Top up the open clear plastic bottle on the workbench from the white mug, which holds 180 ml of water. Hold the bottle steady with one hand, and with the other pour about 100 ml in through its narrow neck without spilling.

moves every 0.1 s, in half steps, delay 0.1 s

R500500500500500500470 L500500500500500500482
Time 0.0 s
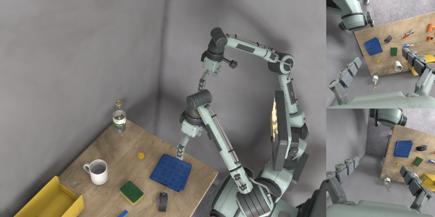C548 R560746503500600500444500417116e635723517 L535746423500600500445500417116e577724361

R496504501500494502500 L496504499502496502500
R490510502501486506500 L487510498504490501500e492510489
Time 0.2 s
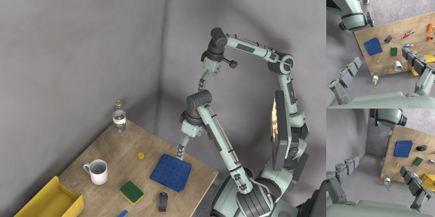C548 R560746503500600500445500417116e635723517 L535746423500600500445500416116e577724361

R480520502504472509500 L477518498507480503500e480518481
R470530503506458513500 L469528498509470504500e483522475
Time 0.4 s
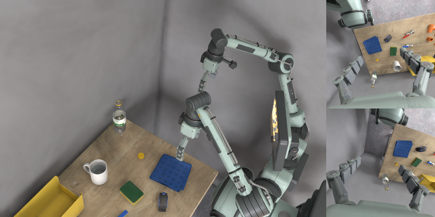C548 R558747504497600501451499413103e635723518 L534747423499600502450501414101e576725359

R460540505509446517500 L457536498515460505500
R454546506512436520500 L447544498520450507500
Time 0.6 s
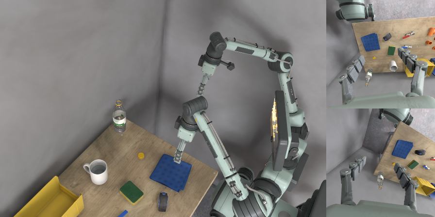C548 R554751504491600503468500405086e635724520 L530751423497600506461504408098e574728357

R450550507516430521500e507516537 L440550497523444506500
R449550508520428523500e509516535 L438554495525442503500
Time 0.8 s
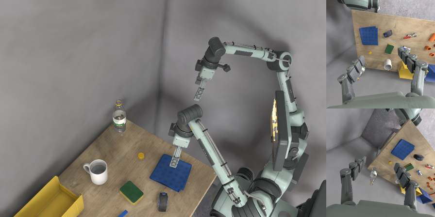C548 R550755504485599504486502401086e635726524 L525754423493599511475509404098e573730353

R450550507524430522500e503522536 L438554495527442503500
R450552507528430519500e499524537 L438554497529442501500
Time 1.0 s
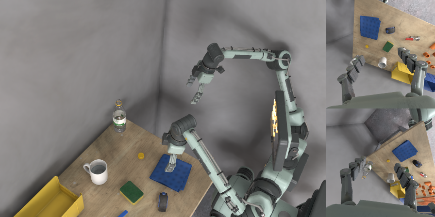C548 R543762505473596507519512403086e636728528 L517762422488597520502520402098e573733349

R449552508532432518500e496524535 L438554497530444497500
R449550508534434518500e496526531 L438554497532446496500
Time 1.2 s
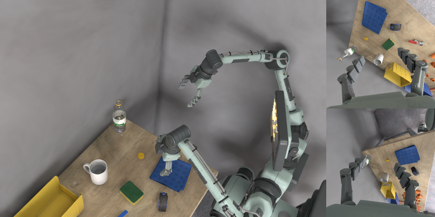C548 R539767506466594509539522411086e636731532 L510768422483595527524531408098e573737345

R500502502502498500500 L525478503488520502500
L549456503
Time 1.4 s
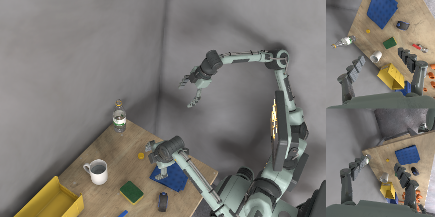C548 R539767506466594509538522410086e636731532 L505773421480592533537538415098e572741341

hold
hold
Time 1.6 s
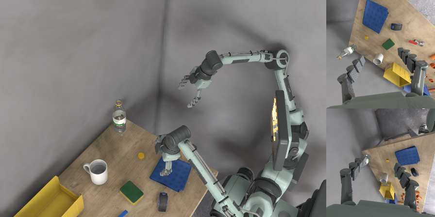C548 R539767506466594509540523411086e635731532 L511767422483595526521529407098e572737344

hold
R492500499500496502500 L498502500504496499500
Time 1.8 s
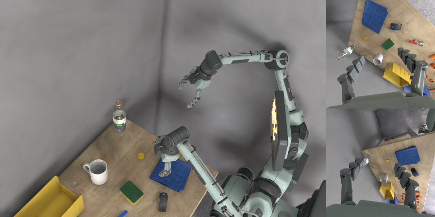C548 R539767506466594509539523411086e636731532 L511767422483595526521529407098e572737344

R477500494505488503500 L489510498508488499500
R454504492511478506500 L477520496512478498500
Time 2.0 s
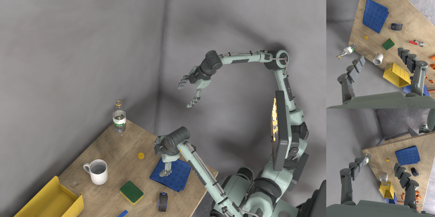C548 R538767506465593509541524412086e635731532 L510768422483595528523531408098e572738344

R437506489516468509500 L467526498516470497500
R421514488525456512500e456516484 L457534498524462496500
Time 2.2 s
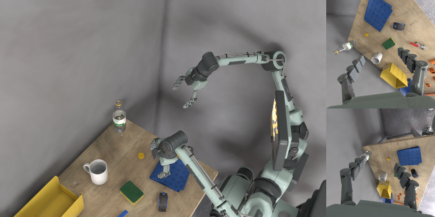C548 R532767505462592510549529418086e632732531 L507770422481593530532535412098e572739342

R409524490531446515500e454520484 L449542497529454493500
R411534494537442515500e460524495 L444548496533450490500
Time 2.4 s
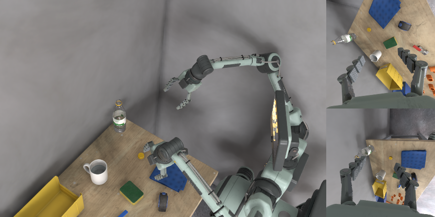C548 R523769503456589512562539432086e627734529 L502774421478590536546543422098e571742340

R419542501540442517500e468526504 L445550498535450490500
R430550505542442517500e478526512 L447550500536450487500
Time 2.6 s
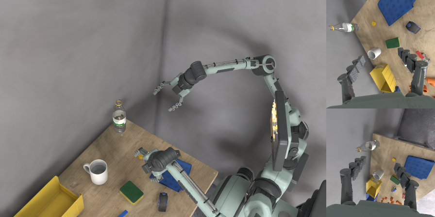C548 R513773503449585514572551453086e622736528 L496780421474586543562549439098e571746337

R440556507545444514500 L445550500536452485500
R449562511549446513500 L443550502538454483500
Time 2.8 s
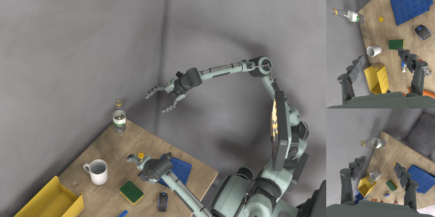C548 R506779504441580515577561479086e619739529 L490785421470582549574553459098e570750334

R456568514552448515500 L443552502539456483500e489534484
R461570517551450513500 L445554502539456481500
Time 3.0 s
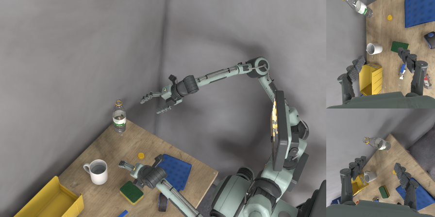C548 R500786505434573517575566506086e617743531 L484791421466576555583552480098e568754332

R467572520553454513500 L446554504541458478500
R472574524557456512500e494516509 L445558508543460478500
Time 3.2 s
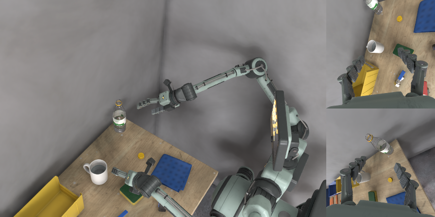C548 R497792506429568518570566526086e616745533 L479795421463572559588548497098e567758331

R473574521559458511500e491514504 L445562510542462476500
R475572519559460509500e484520501 L446562514542466474500
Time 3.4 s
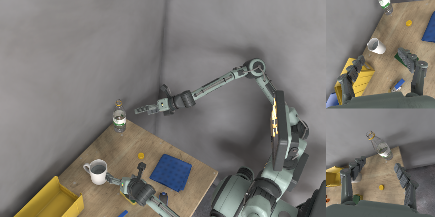C548 R493802509422559520558558557086e616747534 L472804423459563566591536522098e564763330

R477572520561464509500 L446564518542468476500
R479566518561468509500 L453564521537474479500
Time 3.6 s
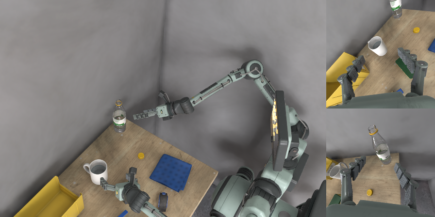C548 R490809512417551521546544577086e614749534 L466811424457557570590522538098e561768330

R478556512558472507500 L462558523529480482500
R479544510550478507500e476548513 L469548522520486488500
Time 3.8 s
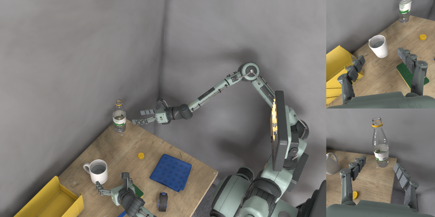C548 R488816513413544521535526590086e611753535 L461817427454551573587509548098e557774330

R483532509540484505500e483548517 L477538519513492494500
R489520506525490503500e489528508 L488524514506496497500
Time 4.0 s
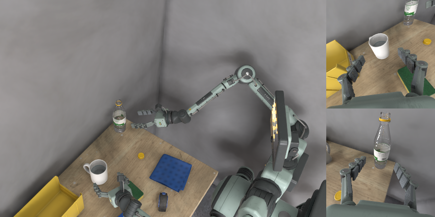C548 R486820514410539522529513595086e608758535 L458822429453548574585503552098e553777332

R492510501515494503500 L493512507502498500500
L497502505
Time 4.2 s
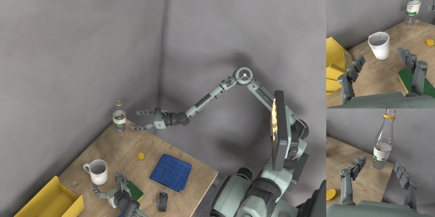C548 R484823514409535522524502597086e607761536 L457825430453547574584500554098e552779333

R500502502502500500500
hold
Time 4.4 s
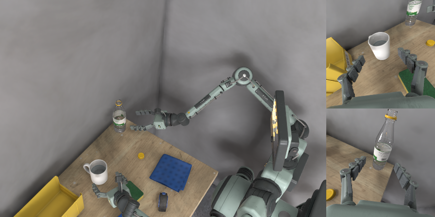C548 R484823515409534522524501597086e606762536 L456825431452547574584500554098e551779334

L502500502
R498500500 L500502502
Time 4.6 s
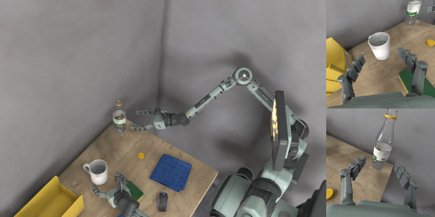C548 R484823515409534522524501597086e606762536 L456825431452547574584500554098e551779334

R487504505 L494508511
R473512507 L486514523e483508515
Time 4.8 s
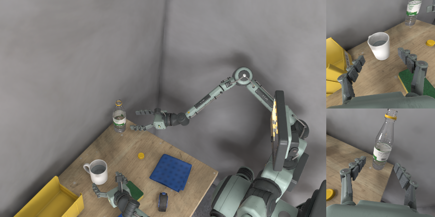C548 R484823515409534522524501597086e606762536 L456825431452547574584500554098e551779334

R455522512e477544498 L479526539
R440526517e471558495 L470534548
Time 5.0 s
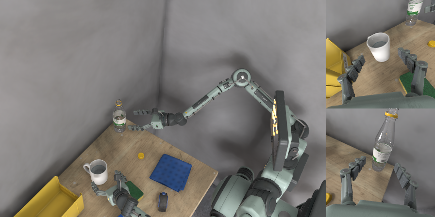C548 R480825516409534522524501597086e605764535 L454827434453547574584500554098e549779336

R437526520 L467534555
R442522515 L471532550
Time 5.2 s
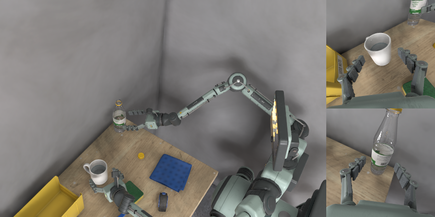C548 R473828518409535522524501597086e601770534 L451831440453547574584500554098e544779341

R452516513 L475526541
R461514511e481536483 L480520532
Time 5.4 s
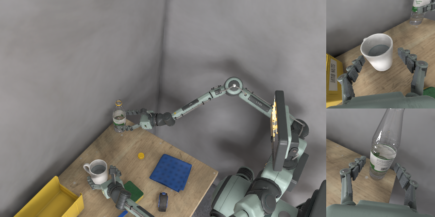C548 R467830519409535522524501597086e598775531 L448835445453547574584500554098e540780346

R475510507e489532494 L486514523
R486506503e494524499 L492508514
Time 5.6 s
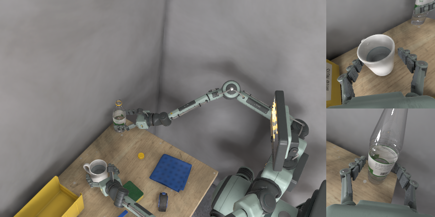C548 R463832520409535522524501597086e595778529 L446837449453547574584500554098e537781350

R494500501
hold
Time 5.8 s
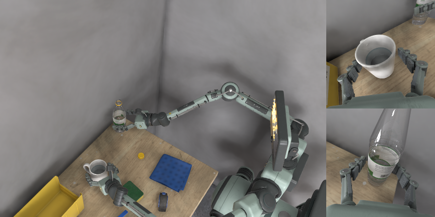C548 R462832521409534522524501597086e594781529 L445838450453547574584500554098e536782352

hold
hold
R500500502500500500472 L500500500500502500470
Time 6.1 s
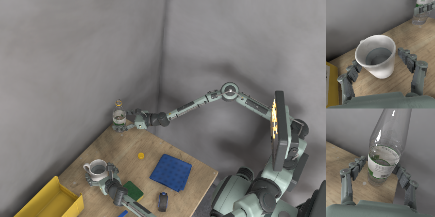C548 R462832521409534522524501597086e594781529 L445837450453547574584500554098e536782352

hold
hold
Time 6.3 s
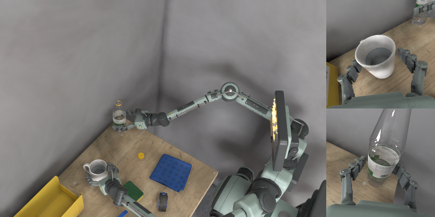C548 R462832521409534522524501597086e594781529 L445837450453547575585500553098e536782352

hold
hold
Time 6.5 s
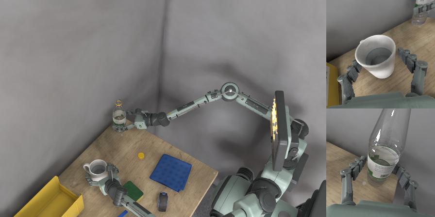C548 R462832521409534522524501597082e594781529 L445837450453547575585500553097e536782352

hold
hold
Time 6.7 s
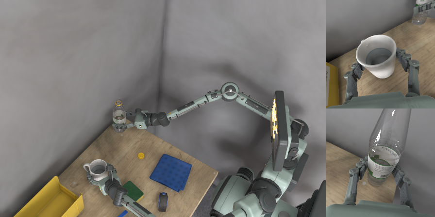C548 R462832521409534522524501597061e594781529 L445837450453547575585500553077e536782352

hold
R500498498500500500496
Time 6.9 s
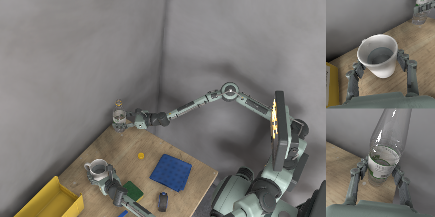C548 R462832521409534522524501597061e594781529 L445837450453547575585500553077e536782352

R501492492 L500494500
R502486479500498500500 L500482500
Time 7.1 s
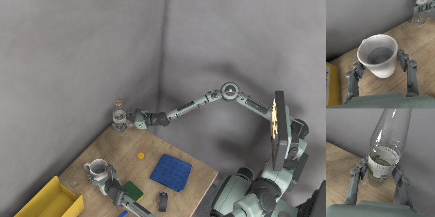C548 R462832521409534522524501597061e594781529 L445837450453547575585500553077e536782352

R508482456500494500500 L500462502
R514482434500488502500 L499438504500502502500e506482497
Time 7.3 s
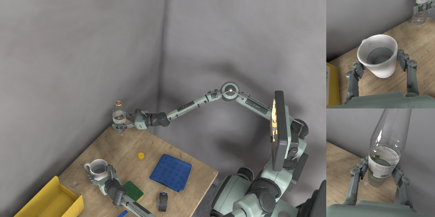C548 R462831519409534521523501597060e594780528 L445837450454548575585500553077e536782352

R518488419500482502500 L499420508498508502500e504478501
R517496416500478500500 L496410511496512503500
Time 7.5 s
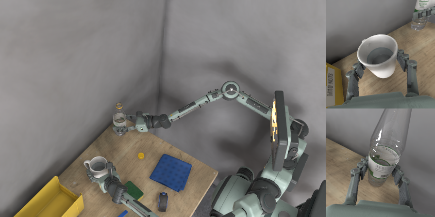C548 R463829512408534518519501598060e595778528 L445831450454547575585500552077e536779351

R517502416500478500500 L498404523493518505500
R516504422500480500500 L501408528485522509500
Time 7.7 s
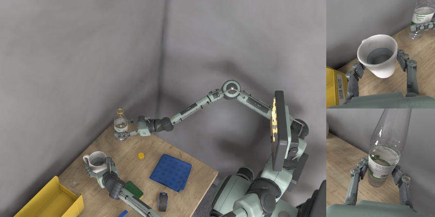C548 R465829502407534510511500599060e595777528 L445821451457548577588501548077e537776352

R514510432500484500500 L504420532482524513500
R511512449 L507432535481524516500
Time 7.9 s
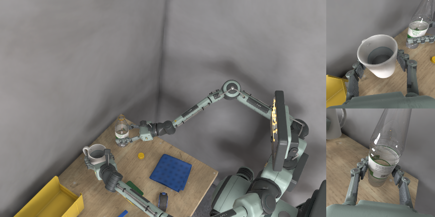C548 R467829494406534503504500600060e595777528 L445812454463551577591506540077e536772356

R506514468500496500500 L509446535479522516500
R503512483 L515454536479520518500
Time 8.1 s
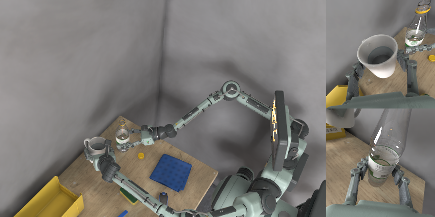C548 R468831488406534500500500600060e594778527 L445804458467555577594514531077e535768361

L519462539478518522500
R502502498 L523470538478514522500
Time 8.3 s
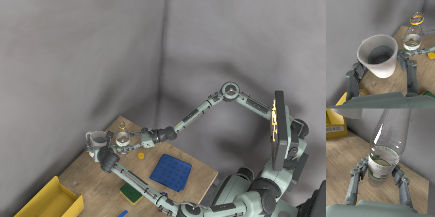C548 R468832486406534499499500600060e594779527 L447800462469560574595522522077e534764366

L527480536480510522500
L526488532481508520500
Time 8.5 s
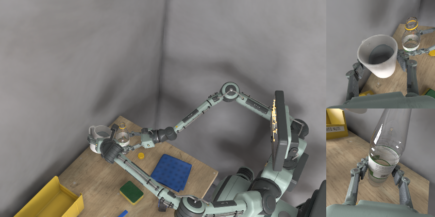C548 R468832486406534499499500600060e594779527 L449796466468563571594532514077e535760370

L523492526484506515500
L520496521488502512500
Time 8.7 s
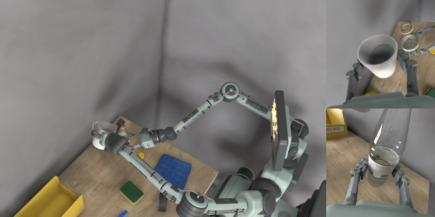C548 R468832486406534499499500600060e594780527 L452795470465566567591540508077e536756372

L514498512492500510500e505490503
L509498506495500507500e499502496
